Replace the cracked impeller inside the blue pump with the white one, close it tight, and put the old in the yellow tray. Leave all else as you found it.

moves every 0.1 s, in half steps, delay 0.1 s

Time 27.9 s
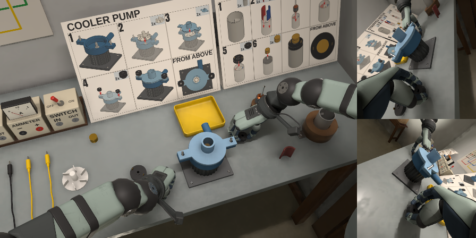C556 R540707377500600500400500492020t512522604i518553605m503557606r490551602e606625333 L485709336500600499464499407020t513477604i518445605m503443605r490449602e429626274

L503504499
Lt500486496i499507498
Lt500487496
Lt501485496i499508498m500506498
Lt501483495i499509498m500507498
R503498499 Lt501481494i499510497
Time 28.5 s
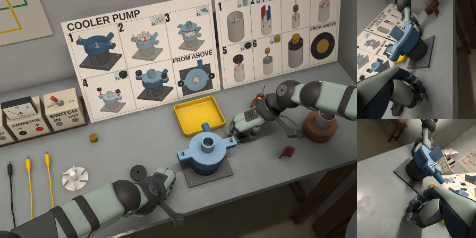C556 R540709377500600500400500493020t512522604i518553605m503557605r490551602e606626334 L485711336500600500464500407019t513477604i518445605m503443605r490449602e429627275

hold
hold
R503498499t501507499i499498500m500497499 Lt500491498i500505499m501504499
R503496499t500501500i500499500m500499500 L500498500t501500500i500499500m500501500
Rt500499500i500501500m500501500r500501500 Lt500501500m500499500r500499500
Li500499500
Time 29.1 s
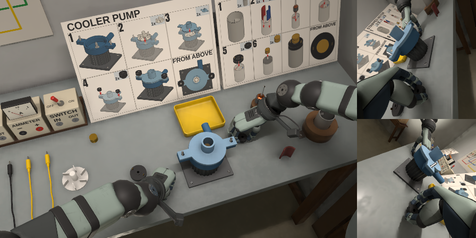C556 R540708377500600500400500493022t512521605i518554605m503557605r490551602e606626334 L485710336500600500464500407020t513477605i518445606m503443605r490449602e429627275

Rt500499500i500501500m500501500r500502500 Lt500500499i500499500m500499500r500498500
Ri500501500m500501500r500502500 Lt500501500i500499500m500498500r500498500
Rt500496500i500506500m500505500r500506500 Lt500505500i500495500m500495500r500494500
R501496498t500493500i500510500m500508500r500512500 L501496496t499506500i500493500m500494500r500490500
R501478498t500490500i500512500m500510500r500516500 L501488496i500495500m501497500
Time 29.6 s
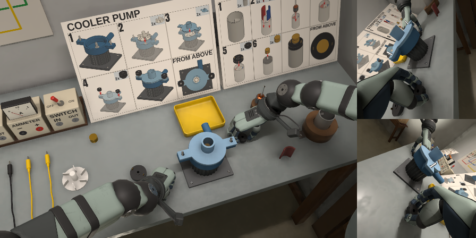C556 R540708377500600500400500493026t512519605i518556605m503559606r490553602e606626334 L485710336500600500464500407026t513480604i518442606m503440606r490446602e429627275

R501456498t500490500i499511500m500509500r500514500 L501476498t499502500
R503434497r500509500 L503466499
R503420497e507470486 L501462496
R501406498t501499500 L501456496
R499400497i500501500 L501450498
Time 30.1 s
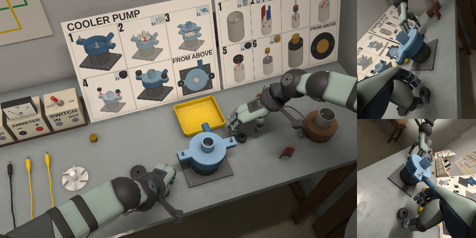C556 R540696377500600500400500492050t512508605i518570605m503571606r490571602e608620331 L485704336500600500464500407034t512484604i518437606m504437606r490438602e429623272

R492398493 L499444497r500499500
R480406485 L495442496
R455436465 L491444495
R431470450 L489448496e496492475
R421496443 L487454495e493500478
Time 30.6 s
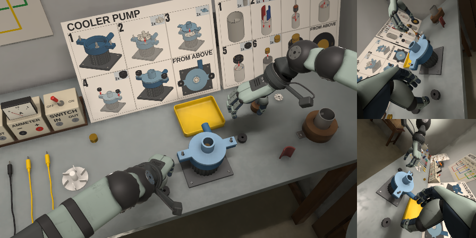C556 R535673374500600500400500493051t513507605i517571605m503571606r490571602e606610325 L484691336500600500464500407034t512484604i518437606m504437606r490437602e430618266

R422506445 L486460493e495500479
R431508448 L487466493e497496480
R444508455 L489472494
R459506466 L491478495
R472504477 L495482496
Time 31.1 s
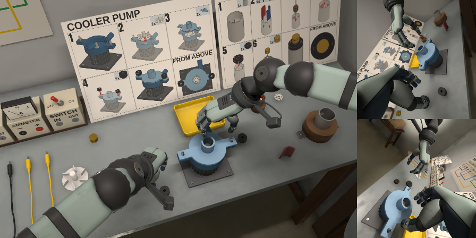C556 R516673361500600500400500492051t513507605i518571605m503571606r490571602e597608324 L480681335500600500464500407034t512484604i518437606m504437606r490437602e428618260

R486502487
R496500494
hold
hold
hold
hold
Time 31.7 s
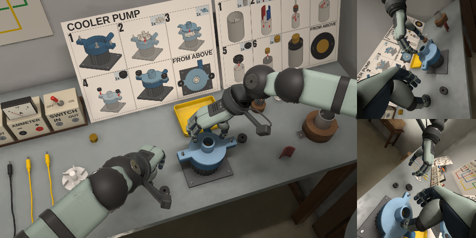C556 R512674358500600500400500492051t513507605i518571605m503571606r490571602e594608324 L479679334500600500464500407034t512484604i518437606m504437606r490437602e428617259

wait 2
L503496497
hold
L503498499
hold
R503508499t500503500i500496500m500496500r500497500
R503524499t500504500i500495500m500495500r500495500
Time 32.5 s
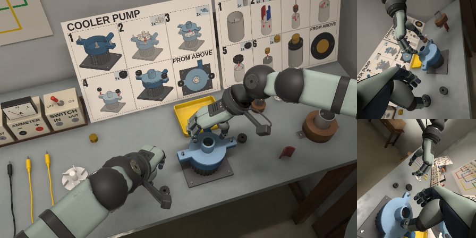C556 R512674358500600500400500492051t513507605i517571605m503571606r490571602e594608324 L479679334500600500464500407034t512484604i518437606m504437606r490437602e428617259

R503538499t500505500i500495500m500495500
R503540499t500504500i500495500m500495500r500495500
R503536499t500504500i500495500m500494500r500495500
R503526499t500504500i500495500m500494500r500495500
R503516499t500504500i500495500m500494500r500495500
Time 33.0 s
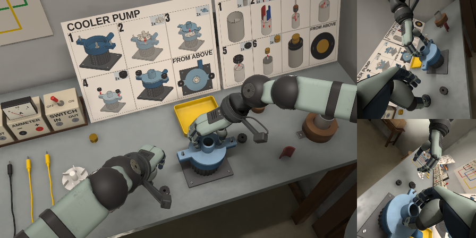C556 R512683358500600500400500492039t513513605i517564605m503564606r490565602e594611326 L479679335500600500464500407034t512484604i518437606m504437606r490437602e428617259

Rt500504500i500495500m500494500r500495500
Rt500505500i500495500m500494500r500495500
R503498497t500502500i500495500m500499500r500495500
R503494497i500499500m501498499r500494500
R503486497t500509498i500496499m501496498r500495500
